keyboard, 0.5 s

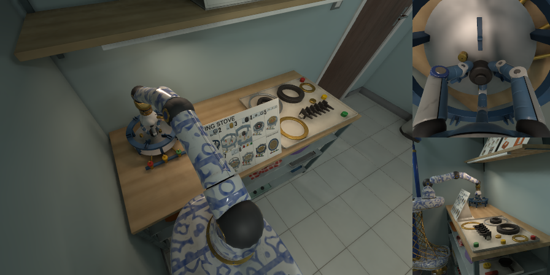R -285 737 613, 0 100 -1, -55 -1 -84, 34, tips 0 -25 146, 19 11 147, -22 17 147. Base. Camera 1599, 0 79 61, 100 0 0

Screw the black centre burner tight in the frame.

> e60 x15
